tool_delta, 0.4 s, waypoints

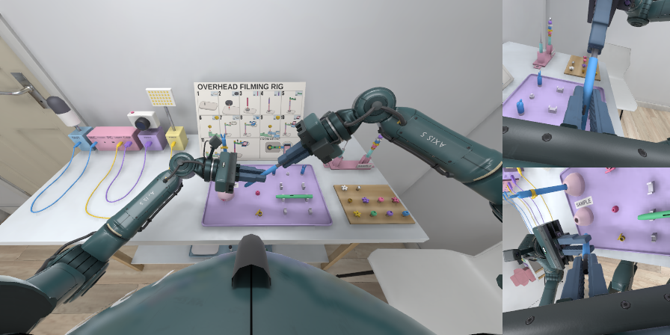R 86 297 311, -70 71 0, 71 70 -6, 7. L 28 352 311, 98 18 0, 0 1 -100, 11. Base. Head 0 46. Camera 492, 0 72 70, 100 0 0

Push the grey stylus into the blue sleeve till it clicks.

R500501524500500500493 L500500500500499500494 B500500500 E501496
